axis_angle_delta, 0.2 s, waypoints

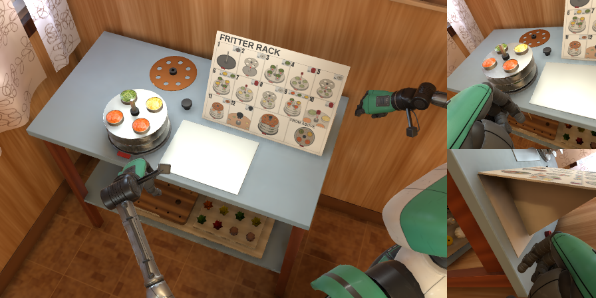R 549 -339 62, 34 -22 -91, 60 80 3, 20, tips 15 22 124, 15 71 126, 7 43 74, -10 40 66, -22 39 60. L 583 383 204, -6 -34 -94, -99 17 0, 21, tips 14 -21 124, 15 -72 125, 6 -43 74, -10 -40 66, -22 -39 59. Base. Camera -15 516 1213, 49 -28 -83, -50 -86 -1

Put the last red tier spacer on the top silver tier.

right position: 0.0 0.0 0.0; gripper: 2.0; thumb: 0.0 0.0 0.0; index: 0.0 0.0 0.0; middle: 0.0 0.0 0.0; little: 0.0 0.0 0.0
left position: 0.0 0.1 0.0; rotation: 0.20 0.92 -0.35 0.1; gripper: 2.2; thumb: 0.0 0.0 0.0; index: 0.0 0.0 0.0; middle: 0.0 0.0 -0.1; ring: 0.0 0.1 -0.1; little: 0.0 0.0 0.0
base: 0.6 -4.1 5.7
